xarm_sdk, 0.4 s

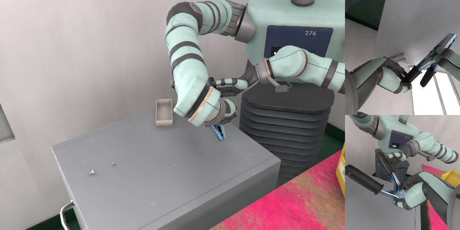R 535 -190 122, -40 -31 -86, -66 75 3, 27, tips 12 21 104, 17 62 105, 4 60 105. L 445 -206 166, 49 -86 16, 40 39 83, 21, tips 12 -22 105, 18 -55 105, 3 -54 106. Camera 1146 -91 570, -78 -26 -57, -29 96 -5
right.set_servo_cartesian([534.7, -189.9, 122.2, 178.0, -30.2, -138.0])
right.set_gripper_position(284)
right.move_thumb(12.3, 21.1, 104.0)
right.move_index(16.7, 61.5, 105.4)
right.move_middle(3.9, 59.6, 105.0)
left.set_servo_cartesian([444.8, -206.3, 166.2, 78.9, 32.5, 23.8])
left.set_gripper_position(217)
left.move_thumb(12.2, -21.7, 105.0)
left.move_index(17.7, -55.5, 105.5)
left.move_middle(3.5, -54.3, 106.0)

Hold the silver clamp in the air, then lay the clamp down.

right.set_servo_cartesian([534.4, -190.0, 122.7, 178.0, -30.2, -138.0])
right.set_gripper_position(126)
right.move_thumb(16.0, 50.6, 91.6)
right.move_index(16.7, 42.6, 100.1)
right.move_middle(3.6, 48.1, 101.1)
left.set_servo_cartesian([454.8, -202.9, 159.6, 79.0, 32.4, 23.8])
left.set_gripper_position(191)
left.move_thumb(12.1, -23.2, 104.5)
left.move_index(17.7, -55.2, 105.4)
left.move_middle(3.6, -52.7, 105.4)
